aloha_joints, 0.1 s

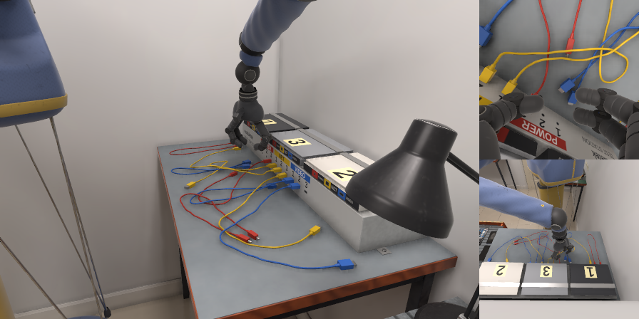R joints 86 56 -107 114 -63 -14 46, 679 -304 90, 13 9 -99, -16 98 7, 39, tips 0 -31 159, 15 30 160, -15 30 160. Torso joints 859. Camera -111 -1038 464, 66 66 -36, 70 -71 -1
[1.507, 0.970, -1.872, 1.994, -1.107, -0.240, 0.809, 0.26, 0.000, -0.031, 0.159, 0.015, 0.030, 0.160, -0.015, 0.030, 0.160, 0.859]

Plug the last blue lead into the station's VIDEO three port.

[1.487, 0.886, -1.879, 1.925, -1.094, -0.216, 0.734, 0.26, 0.000, -0.031, 0.159, 0.015, 0.030, 0.160, -0.015, 0.030, 0.160, 0.859]
